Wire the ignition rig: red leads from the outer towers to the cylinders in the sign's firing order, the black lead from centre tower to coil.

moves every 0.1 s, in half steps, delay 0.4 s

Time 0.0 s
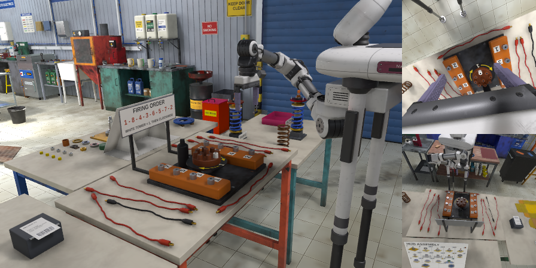C518 R544580578500600500432500427110e607552636

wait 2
R502502493496500500500
R503504486490500497500e501504502
R504506477483500496500e503504503
R507506467477500496500e506506504
R511506455470502494500e507512508
R512504448465504492500e507514508
R513496439458504491500e510514509
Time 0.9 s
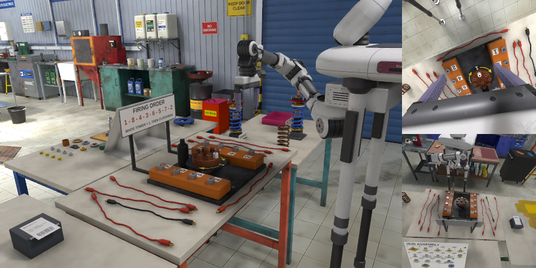C518 R544581576502600493432496427110e607552636

R513488433451506489500e511518511
R512476427445510485500e511520513
R510462425440514483500e513522512
R505446429435518480500e516526513
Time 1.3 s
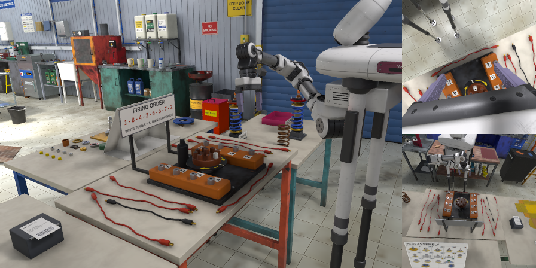C518 R547581565507595469429482431110e609555638

R496430435431524477500e517530515
R485414446427528472500e518530514
R474402461426532469500e521532515
R459394482424536465500e521536515
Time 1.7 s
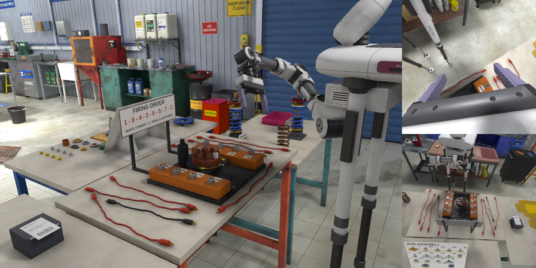C518 R549573549512572431420465450110e611559640

R442392505422540459500e523536515
R427396532422542453500e525538514
R413410557423544446500e524538512
R401430583426544441500e526540511
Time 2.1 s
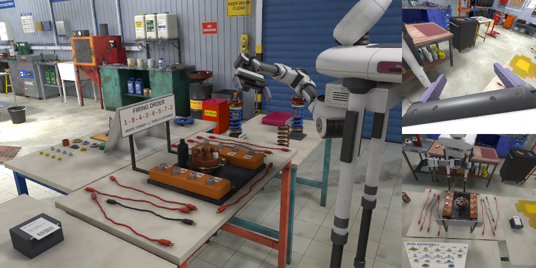C518 R544554540503525403406469489110e615565643

R390456604426546436500e528538511
R384484626427546427500e530538510
R383514646427544417500e533528507
R391542662427544410500e537516503
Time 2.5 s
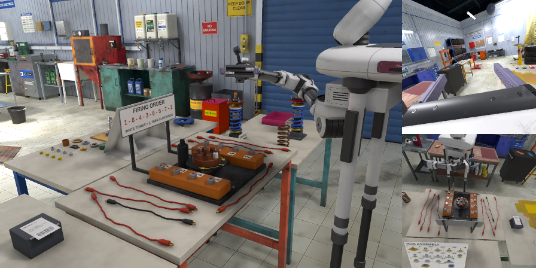C518 R529536549476480405403505524110e619571645

R408564673424544409500e542502499
R432582674422542410500e544500498
R461596665421540412500e541494495
R488602653420542419500e541496495
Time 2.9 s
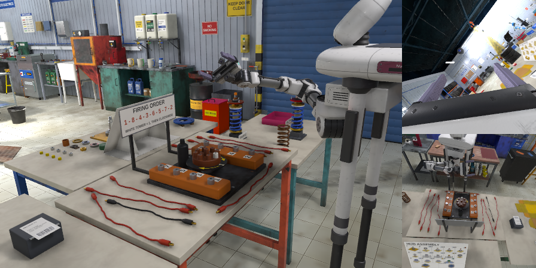C518 R502536581426466442442576530110e627577647

R510604638422542425500e538492494
R530600617425540433500
R548594597427540438500
R559584580431540443500
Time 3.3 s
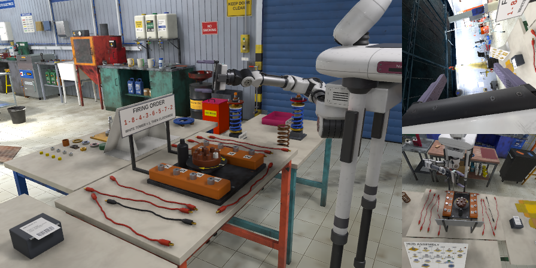C518 R492553611403495475497600492110e634576646

R566572567438540449500
R570560553443538453500
R569548540448534460500
R565538529455532466500
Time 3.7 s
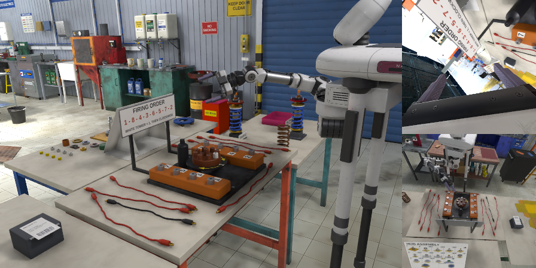C518 R502576636408539497530566432110e644573644

R560530522463528469500
R553524514468524474500
R544516509474520478500
R534512504481514484500
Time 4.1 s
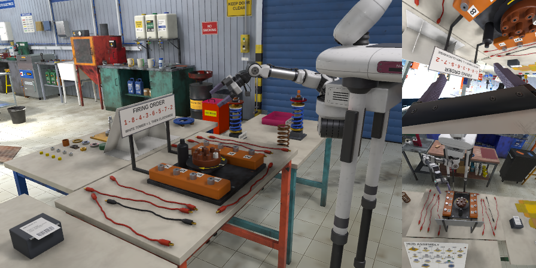C518 R516587646423564499522526406110e650569641

R522508502488508490500
R511504502493504494500
R504502500497502497500
hold
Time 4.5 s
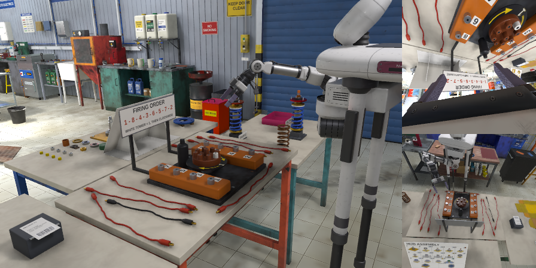C518 R526591648434575496510504401110e653566639

R500500500
hold
B501500500
B509498500
